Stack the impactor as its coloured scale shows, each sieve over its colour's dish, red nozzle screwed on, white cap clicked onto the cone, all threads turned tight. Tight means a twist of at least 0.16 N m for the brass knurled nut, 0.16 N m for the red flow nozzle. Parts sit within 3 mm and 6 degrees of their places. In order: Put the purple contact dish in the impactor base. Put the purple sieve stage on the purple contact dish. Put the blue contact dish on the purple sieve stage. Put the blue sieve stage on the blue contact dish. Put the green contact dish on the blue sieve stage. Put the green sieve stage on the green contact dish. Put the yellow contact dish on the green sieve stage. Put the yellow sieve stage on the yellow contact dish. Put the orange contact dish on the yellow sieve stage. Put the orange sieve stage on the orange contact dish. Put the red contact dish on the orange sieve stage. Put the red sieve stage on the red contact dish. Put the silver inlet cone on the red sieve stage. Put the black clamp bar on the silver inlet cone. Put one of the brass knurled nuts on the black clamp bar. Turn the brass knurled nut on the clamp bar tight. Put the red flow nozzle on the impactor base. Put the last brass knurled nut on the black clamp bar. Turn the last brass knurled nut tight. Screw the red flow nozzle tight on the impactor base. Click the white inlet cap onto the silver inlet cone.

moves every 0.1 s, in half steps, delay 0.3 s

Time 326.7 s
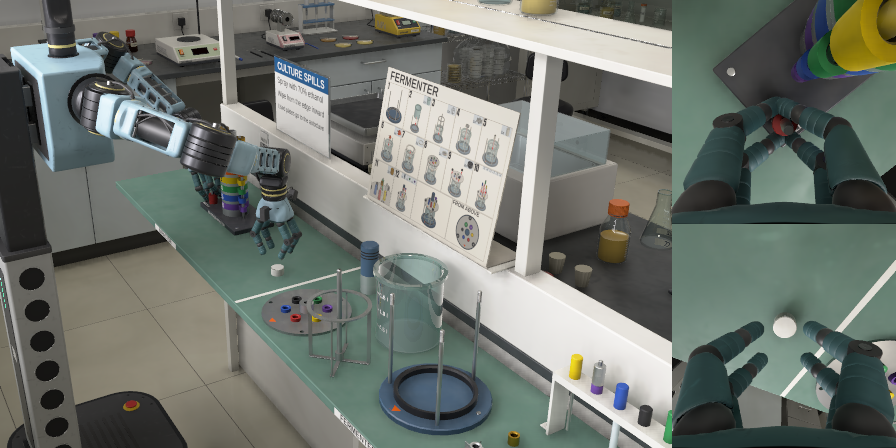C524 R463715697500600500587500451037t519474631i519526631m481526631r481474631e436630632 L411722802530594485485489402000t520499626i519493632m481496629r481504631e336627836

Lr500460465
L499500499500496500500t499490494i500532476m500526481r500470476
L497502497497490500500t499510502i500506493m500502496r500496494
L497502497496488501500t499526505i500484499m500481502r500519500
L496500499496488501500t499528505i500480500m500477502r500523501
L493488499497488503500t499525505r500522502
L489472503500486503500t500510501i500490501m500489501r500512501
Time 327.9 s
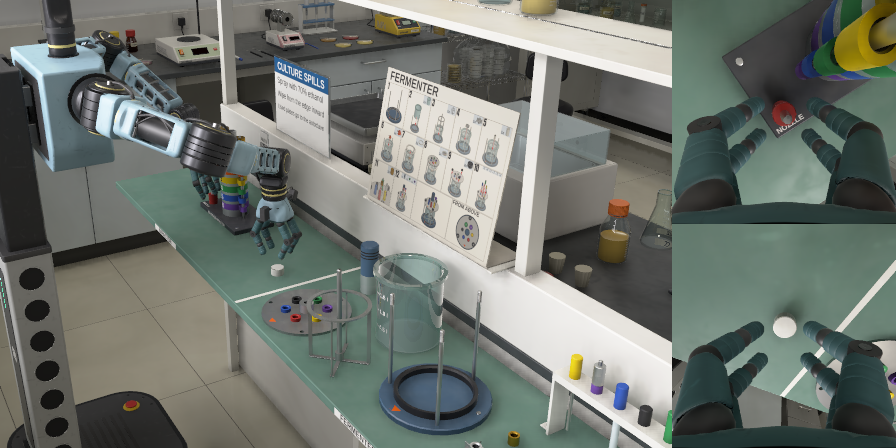C524 R463715697500600500587500451037t519474631i519526631m481526631r481474631e436630632 L409717802529595487500487401039t519529631i519474632m481473631r481527631e334626837

L490476473510442510500e540488491
L496510467510442507500t500499500m500501500
L501538470508442506500
L503556477508446503500
L504564487508452503500
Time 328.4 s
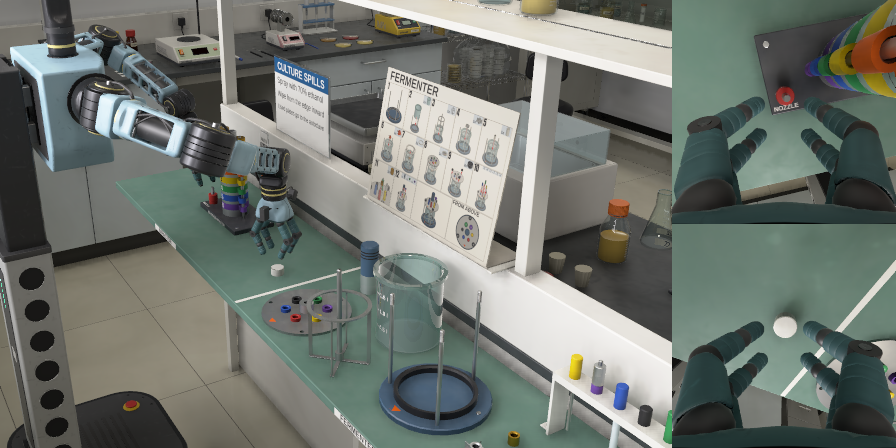C524 R463715697500600500587500451037t519474631i519526631m481526631r481474631e436630632 L406708801524597502536493407036t519527632i519474632m481474631r481526631e333622837

L504560496507464501500
L504552501506476500500
L503534503
L501518501501494499500
hold
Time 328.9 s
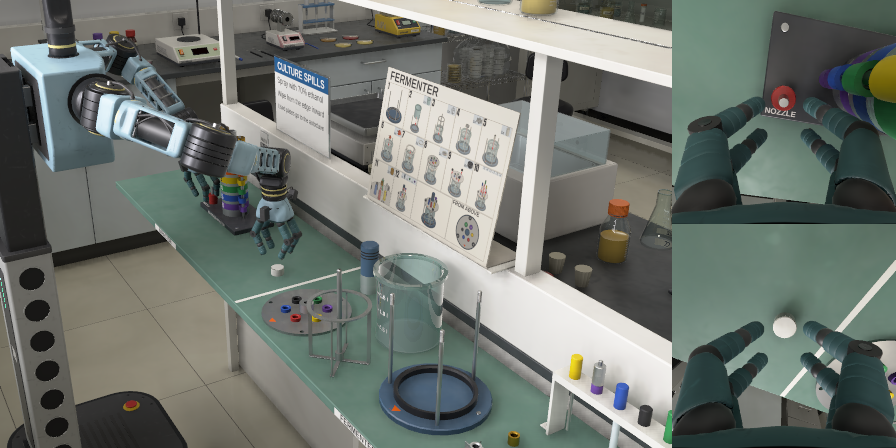C524 R463715697500600500587500451037t519474631i519526631m481526631r481474631e436630632 L407719798518597515566499425035t519526631i519474632m481474631r481526631e345627833

hold
hold
L497498500500504500500t500495500i500506500m500504500r500495500
L496498501500510500500t500488500i500513500m500512500r500487500
L496498501500512500500t500488500
L496500501500514500500t500495500i500506499m500505500r500494499
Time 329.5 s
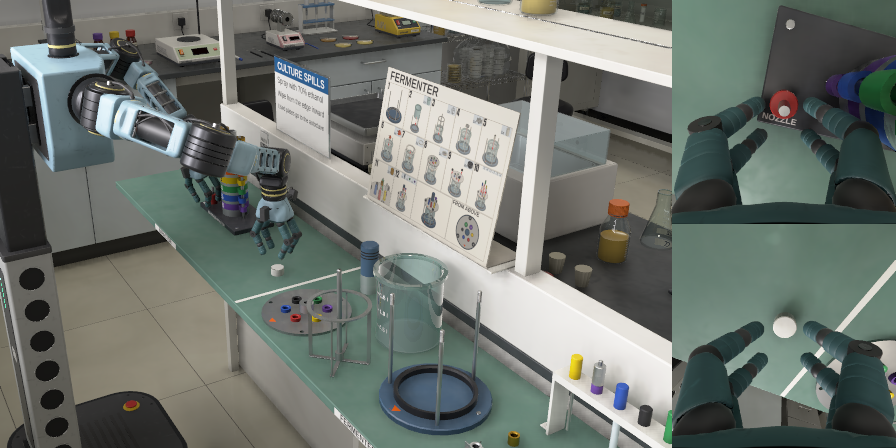C524 R463715697500600500587500451037t519474631i519526631m481526631r481474631e436630632 L408722798518597517569500427035t519526631i519474632m481474631r481526631e347630832

L497500503500514500500t500501500i500500499m500505500r500496500
L496500504500514500500t500490496i500517493m500512495r500487495
L497500503500512500500t500481491i500530486m500524488r500475487
L497498503500512500500t500474487i500537479m500529482r500469481
L497498503501514499500t500476488i500535480m500521486r500478485
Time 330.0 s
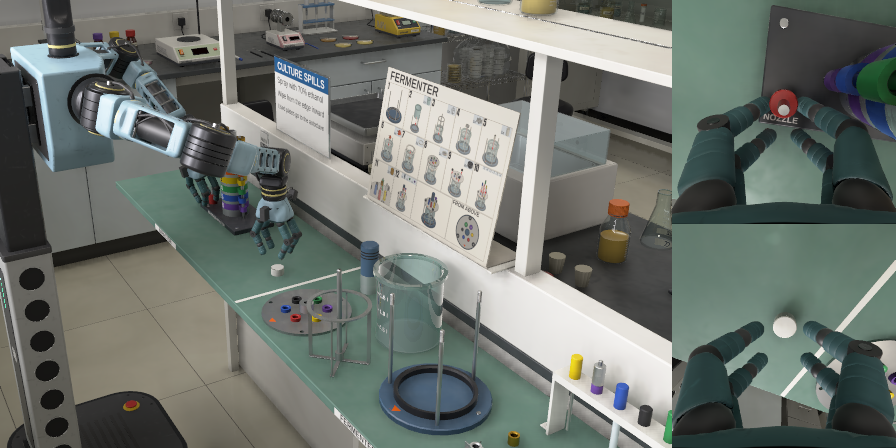C524 R463715697500600500587500451037t519474631i519526631m481526631r481474631e436630632 L407722798519597515562500421022t519519632i519481632m481485631r481514631e346630832

L496498504500518497500t500477489m500520488r500479487
L496498504499524499500r500480487
L494496506499530499500m500520487e493484504
L494496506500534500500e492482506
L496498507500536500500
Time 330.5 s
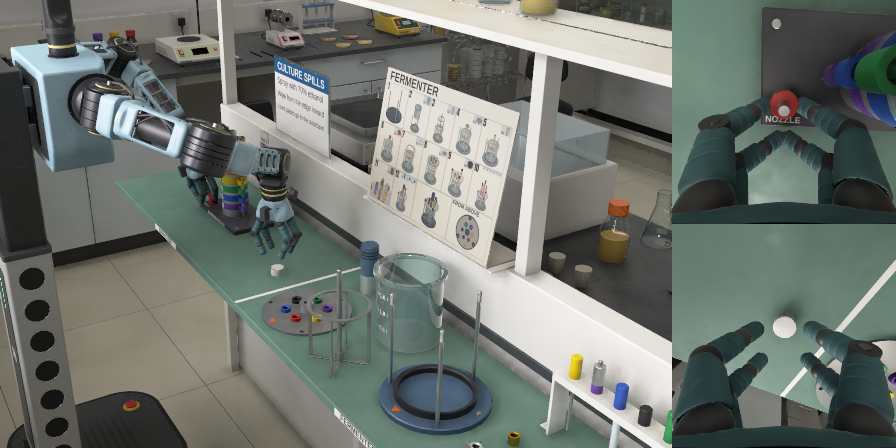C524 R463715697500600500587500451037t519474631i519526631m481526631r481474631e436630632 L407723799521597513553500415017t519517631i519483631m481494627r481504627e345629833

L496498507500536500500
L496498507500536500500
L496496507499536499500
L497496506499536499500e483500506
L497498506499536499500
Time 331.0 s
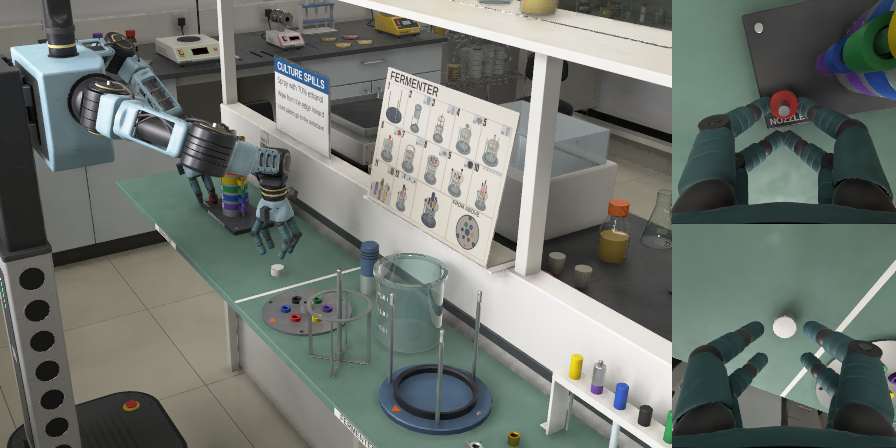C524 R463715697500600500587500451037t519474631i519526631m481526631r481474631e436630632 L406723800523597507531500405017t519517631i519483631m481494627r481504627e343627834

L497498506501536499500e484506504
L499496507501536499500
L499496507500536500500
L499496507499538499500
L500496506499536499500
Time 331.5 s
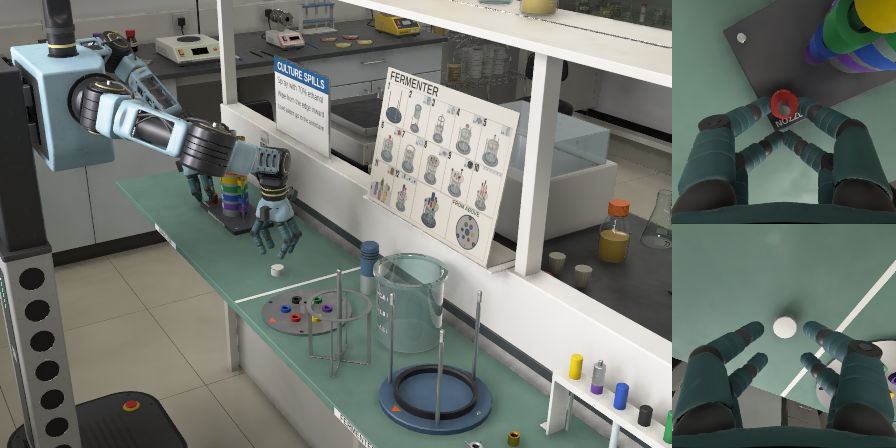C524 R463715697500600500587500451037t519474631i519526631m481526631r481474631e436630632 L406723801525597501506500400017t519517631i519483631m481494627r481504627e340626835

Le492500503
L499496501500514500500
hold
hold
hold
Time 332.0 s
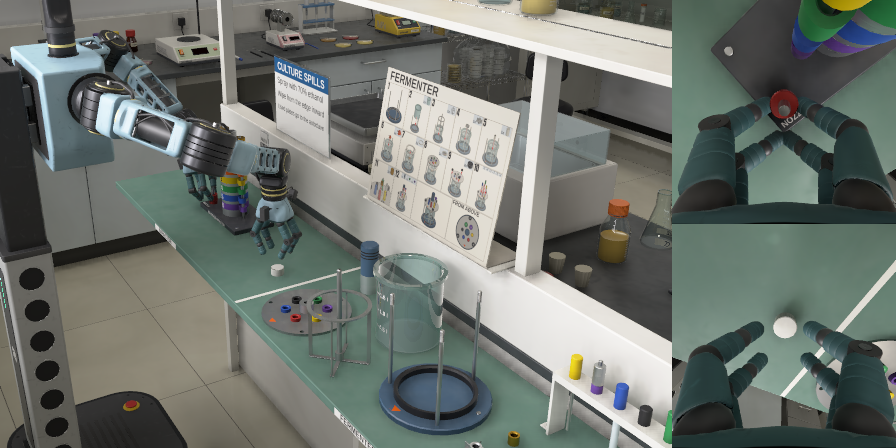C524 R463715697500600500587500451037t519474631i519526631m481526631r481474631e436630632 L406723802524597495483499401017t519517631i519483631m481494627r481504627e338625836

hold
R499506499t500503499i500496499m500496499r500505499 L500498500499504499500
R499514499t500511497i500484496m500484496r500516495 L499498501499510499500
R499528499t500504499i500494499m500493499r500507498 L499498501499512499500
R500540500t500511497i500483495m500483494r500517494 L499496501500514500500
R500548500t500496502i500506502m500507502r500493503 L499496501500514500500
R500548500 L499496501500514500500
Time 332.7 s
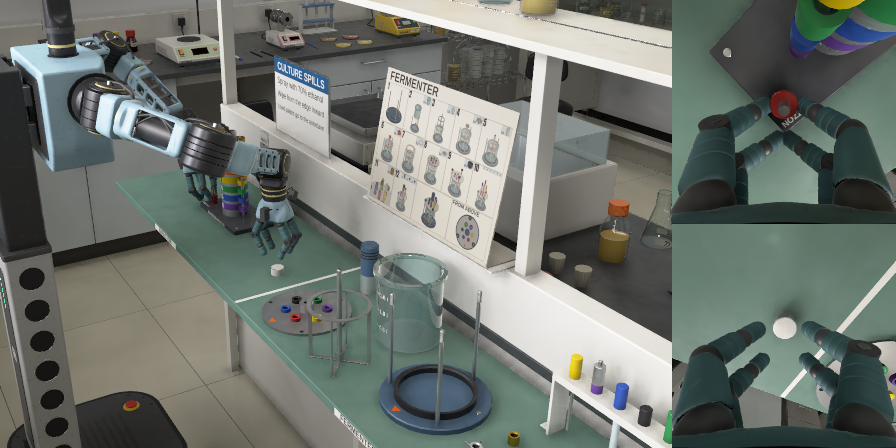C524 R463716697500600500587500451029t519477630i519522630m481521630r481479630e436630632 L406723803524597495480499402017t519517631i519483631m481494627r481504627e337626836

R499540499
R497528497r500494501
R496516499 L499498499500504497500
hold
hold
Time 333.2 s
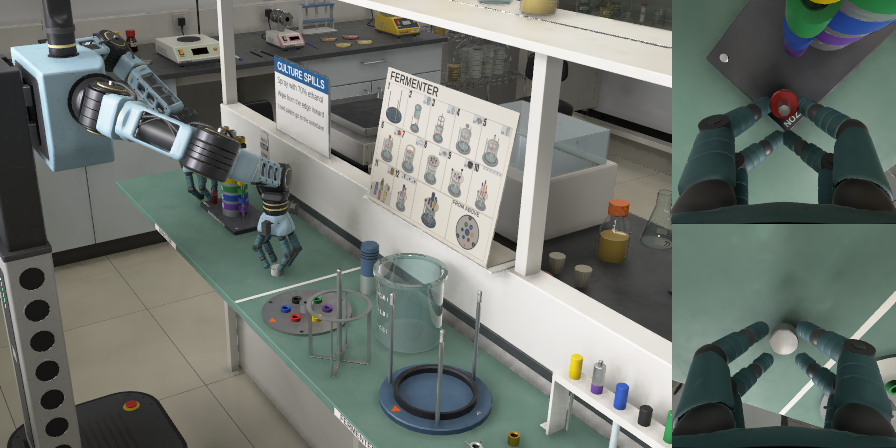C524 R464725697500600500587500451027t519477631i519521630m481521630r481479631e437634635 L406723803523597493472499404017t520517631i519483631m481494627r481504627e337625836

R500500500 L499496499500502500500
hold
Li501535480
Li501535480
Rt500505500i500496500m500495500r500505500 L499496499499500499500t499488495i501519492m500511494r500489494
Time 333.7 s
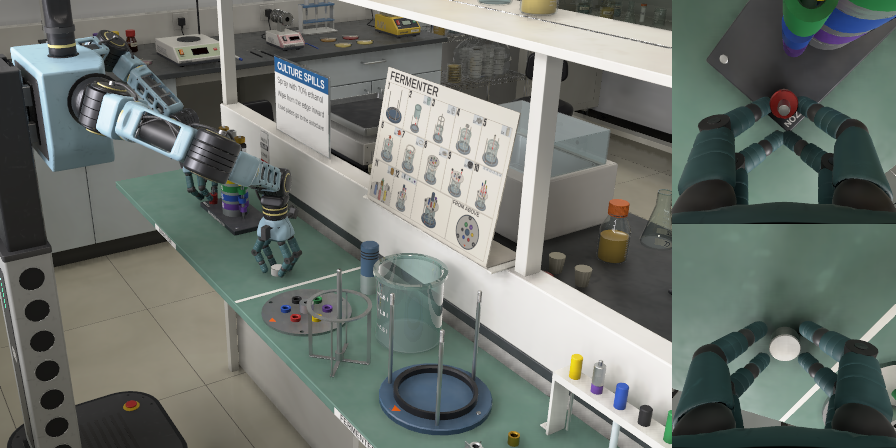C524 R463727697500600500587500451030t519477631i519523631m481523631r481477631e438635635 L406723803524597493471500404017t520517631i519483631m481494627r481504627e337625836

R499500499 L499496499499496499500t500501500i500500499m500501500r500501500
Rt500505500i500496500 L497498497500492500500t500502500i500498500m500498500r500502500
Rt500505500i500496500m500495500r500505500 L499498496500488500500t500503500i500496500m500496500r500504500
R497500500t500505500i500496500m500496500r500505500 L497498497500488500500t500508500i500491500m500488502r500513502
R497500500t500505500i500496500m500496500 L497498497500486500500t499510500i500491500m500486503r500515503
Rt500505500i500496500m500495500r500505500 L497500497500488500500t499505500i500495500m500486503r500514503
